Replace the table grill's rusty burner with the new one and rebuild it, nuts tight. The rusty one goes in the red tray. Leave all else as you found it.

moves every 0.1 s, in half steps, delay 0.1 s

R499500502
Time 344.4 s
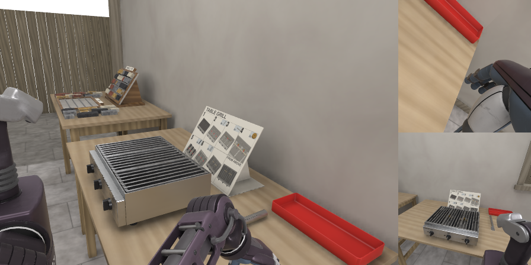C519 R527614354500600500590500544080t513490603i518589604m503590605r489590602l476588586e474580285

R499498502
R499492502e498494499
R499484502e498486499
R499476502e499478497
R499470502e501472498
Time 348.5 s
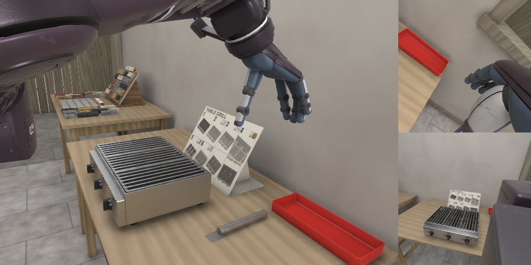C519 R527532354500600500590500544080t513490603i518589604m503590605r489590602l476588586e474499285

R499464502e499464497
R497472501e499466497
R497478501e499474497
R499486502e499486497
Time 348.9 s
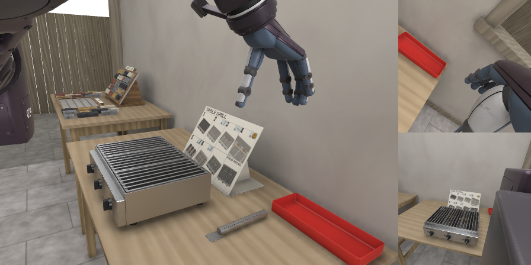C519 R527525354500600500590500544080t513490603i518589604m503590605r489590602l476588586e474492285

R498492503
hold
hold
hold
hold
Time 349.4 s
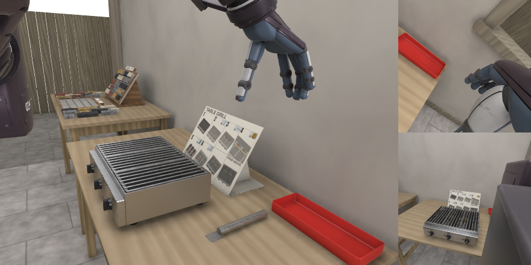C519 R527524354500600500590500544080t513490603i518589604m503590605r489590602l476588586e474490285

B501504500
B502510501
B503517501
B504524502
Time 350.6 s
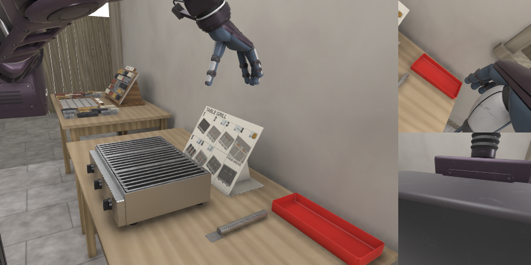C519 R516524396500600500589500546080t513490603i518589604m503590605r489590602l476588586e465489323

B511567505
B512569505
B512570505
B512570506
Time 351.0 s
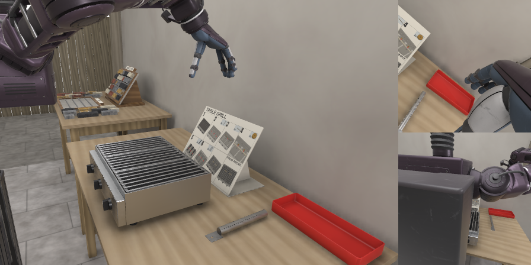C519 R507523427500600500588500547080t513490603i518589604m503590605r489590602l476588586e457490353

B512571506
B512570505
B512568505
B512566505
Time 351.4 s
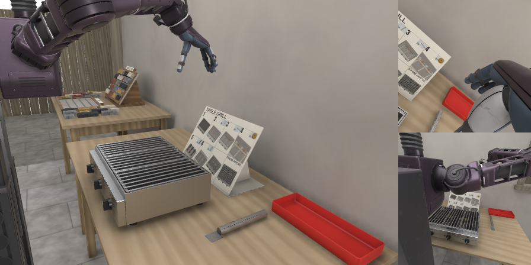C519 R497524459500600500587500549080t513490603i518589604m503590605r489590602l476588586e449490384

B511561504
B510558504
B509555504
B508550504
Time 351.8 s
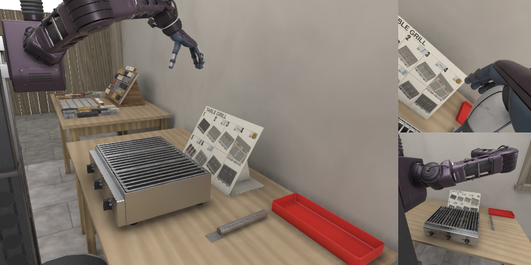C519 R488524486500600500587500550080t513490603i518589604m503590605r489590602l476588586e440490411

B508544503
B507537503
B506532503
B504525502
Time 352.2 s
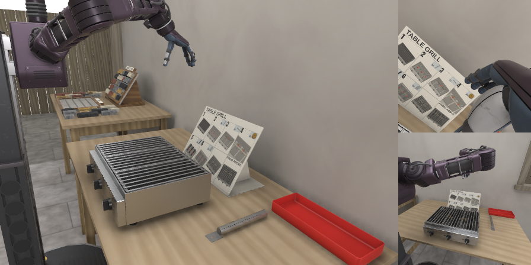C519 R482523506500600500586500551080t513490603i518589604m503590605r489590602l476588586e434490431

B503518501
B502511501
B501505500
hold
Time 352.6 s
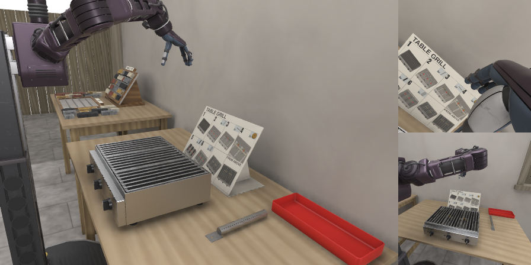C519 R479523513500600500586500551080t513490603i518589604m503590605r489590602l476588586e432490439

hold
hold
hold
hold
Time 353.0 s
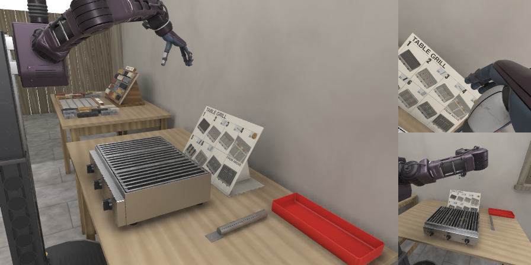C519 R479524512500600500586500551080t513490603i518589604m503590605r489590602l476588586e432490440

R498502503
R497506505497496501500
R493514507494490501500
R489522514492484502500e510510506
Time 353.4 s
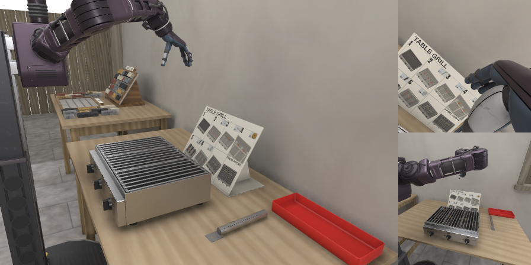C519 R479524513500600499585501553080t513490603i518589604m503590605r489590602l476588586e432490440

R486530519489478503500e514516508
R484538523487472502500e516518512
R481544523486468503500e518522513
R475550525485464505500e519526512
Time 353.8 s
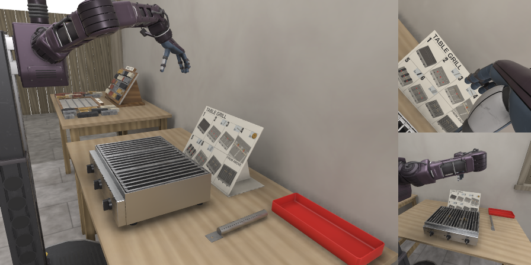C519 R476531517499600491575507566080t513490603i518589604m503590605r489590602l476588586e435492442

R472556527487458506500e521530515
R465562530487454506500e521536515
R460566530489452507500e519540514
R457568528490450508500e518544516
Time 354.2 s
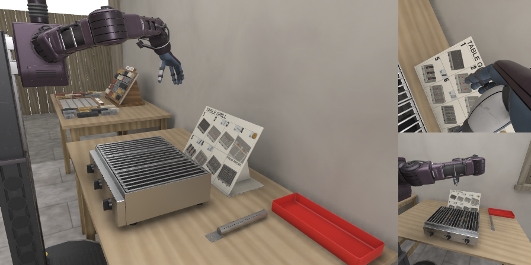C519 R470543522500598480551517584080t513490603i518589604m503590605r489590602l476588586e439498446

R453570527493448507500e517550515
R451570526497448508500e513552513
R448570524499448509500
R445568520501450510500
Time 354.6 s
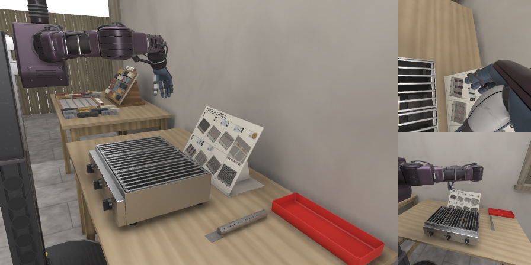C519 R461558527502597477517523596080t513490603i518589604m503590605r489590602l476588586e443507450

R442566518505450510500
R441562515508454510500
R443556512511458509500e488598497
R445550509512462507500e479612492
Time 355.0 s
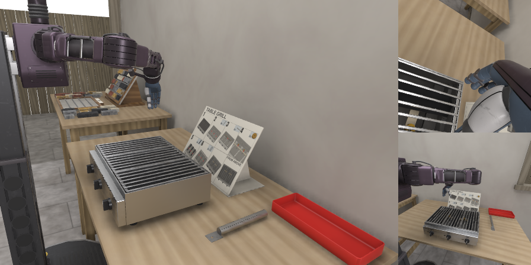C519 R449572531503598482479518596080t513490603i518589604m503590605r489590602l476588586e444518452

R447552502515464507500e474596489
R451546500513468506500e477562491
R457536501513472506500e481544493
R461532502511478505500e479540492
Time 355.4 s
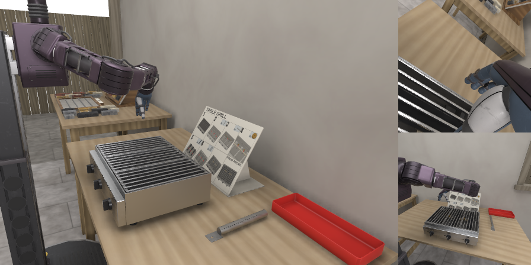C519 R440580531502600491458510590080t513490603i518589604m503590605r489590602l476588586e441531451

R467526501511482505500e480534490
R472520499510486504500e484524492
R478516501506490501500e487518494
R483510501504492500500e490514496
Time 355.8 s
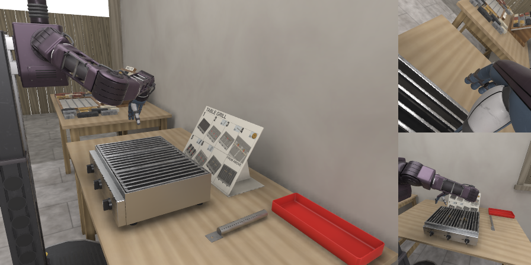C519 R434585531500600498447502585080t513490603i518589604m503590605r489590602l476588586e437538449

R490506501
hold
hold
R502542501t500505501i500495501m500494500r500494500l500496502
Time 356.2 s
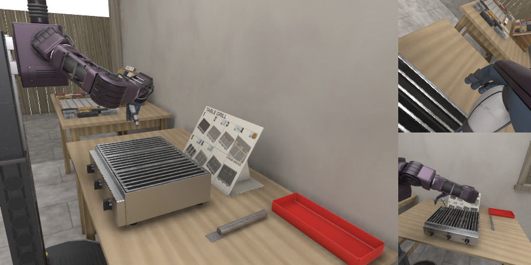C519 R432587531500600500445500583080t513490603i518589604m503590605r489590602l476588586e436540449

R504584500t500512501i500488501m500488500r500488500l500491504
R506606499i500487501m500488500r500488500
R506600499500502500500i500495500m500498500r500495500l500496502
R503584499t500511500i500496500m500498500r500495500l501496502
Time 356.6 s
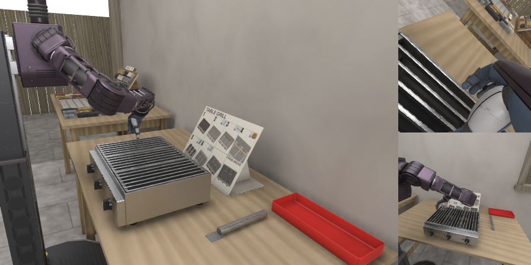C519 R434603531500600500445500583064t513501604i518577606m503578605r490578602l476580589e434546450

R499562502t500504500m500495500
R499534502t501514500i500493500m500494500
Rt502527495i500485499m500492499
Rt500499500i500496500m500495501r500495500l500495501
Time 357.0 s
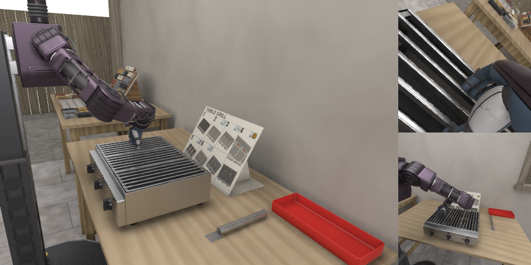C519 R434613531500600501446499584050t513510605i518572606m503573605r490575602l477577591e431551452

R496506502i500502500m500495501l500494501
Rt500514498i500493499m500497500r500494500l500494500
Rt502532493i500486499m500495500r500496500
Rt504543486i499479497m500492499
